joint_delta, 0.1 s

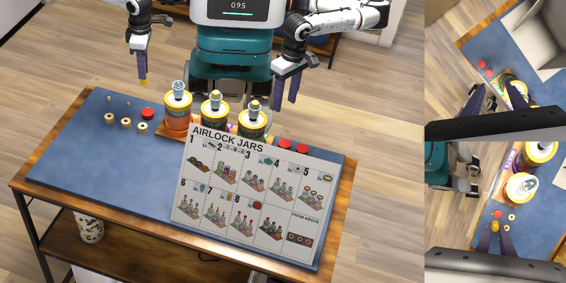R joints 129 68 -108 122 -68 99 146, 348 -296 201, 0 -1 -100, 100 -5 0, 21. L joints 113 34 -93 94 106 -96 104, 479 150 222, 8 -1 -100, 69 -72 6, 57. Torso joints 379. Base. Camera 1689 -67 1318, -69 0 -73, -4 100 4

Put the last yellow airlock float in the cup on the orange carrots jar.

R509416531436547510523490 L451526473519478530575500 B500500500
